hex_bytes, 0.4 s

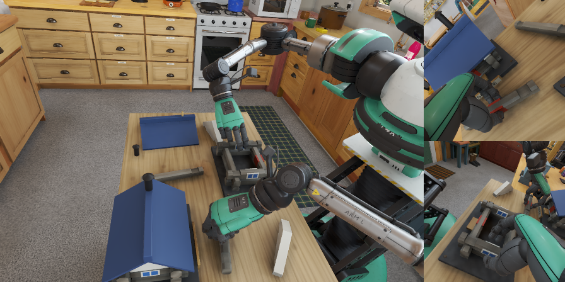R 131 466 627, 31 95 3, 17 -2 -99, 32, tips 15 23 125, 24 70 126, 6 71 125, -10 42 58, -22 40 53. L 74 507 337, 0 100 0, 100 0 6, 14, tips 15 -30 124, 24 -59 125, 6 -60 125, -10 -40 60, -21 -40 54. Base. Camera 1280, 6 60 80, 100 -10 0

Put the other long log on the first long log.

6A98CE58083673C7968DC8008008008008008008008008008017F48397F780380991D8925578038027E2FF98008008008008008008008008008017F57F07FC7F37E4800800800
